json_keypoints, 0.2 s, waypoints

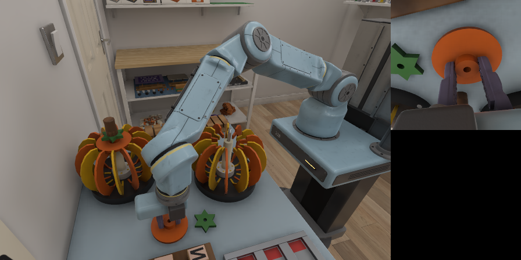R 667 234 870, 0 0 -100, 100 0 0, 27. Camera 705 519 1311, -24 -79 -56, -96 28 1
{"arm": {"points": [666.8, 233.9, 990.2, 643.9, 234.4, 870.1, 690.8, 234.3, 870.3]}}

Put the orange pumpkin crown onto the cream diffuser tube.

{"arm": {"points": [667.0, 234.9, 1010.2, 648.9, 234.4, 890.1, 685.9, 234.3, 890.2]}}
